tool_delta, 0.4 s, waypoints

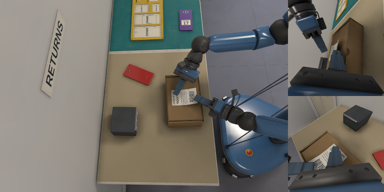R 70 919 397, -43 64 -63, -83 0 56, 0. L 162 942 372, -77 29 57, 35 94 0, 0. Base. Camera 1038, -8 92 38, 100 8 0

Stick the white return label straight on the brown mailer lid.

R486496527499500501500 L500497499499500500512 B500500500
